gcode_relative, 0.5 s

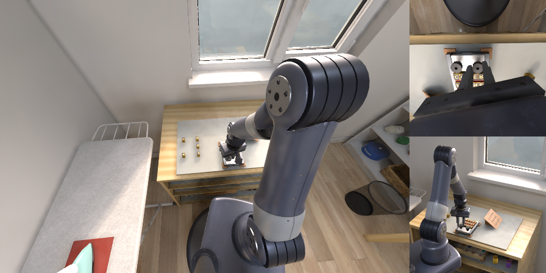R 363 136 66, -1 0 -100, -59 81 0, 23. Base. Head 15 55. Camera 10 173 724, 56 15 -82, 26 -97 0

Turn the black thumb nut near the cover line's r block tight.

G91 G1 X-0.6 Y0.3 Z-0.6 A-0.2 B0.1 C1.5 S37.6
